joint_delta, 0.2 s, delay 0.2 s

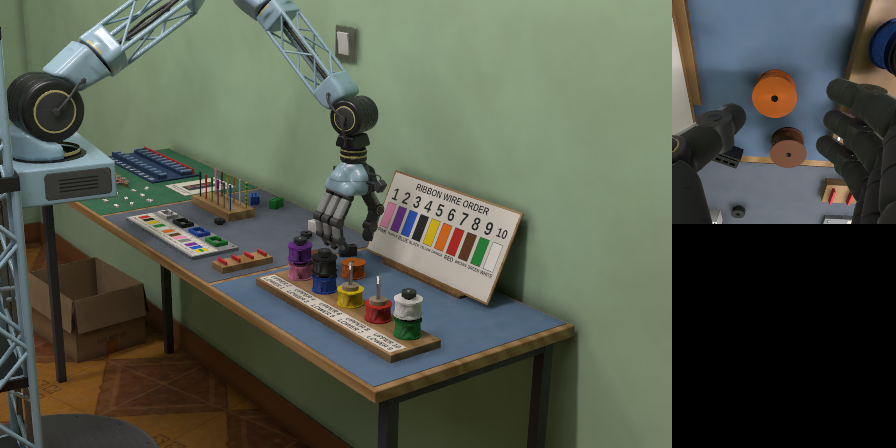R joints -7 52 -42 103 48 45 110, 666 -269 101, -1 0 -100, -99 -17 1, 72, tips 0 -48 176, 30 46 178, 0 48 178, -30 45 178. Torso joints 523. Base. Camera -384 -2140 821, 45 84 -31, 88 -47 1

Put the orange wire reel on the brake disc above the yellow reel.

R539506569492478450313499t500499500i500501500m500498500r500501500 B500500500
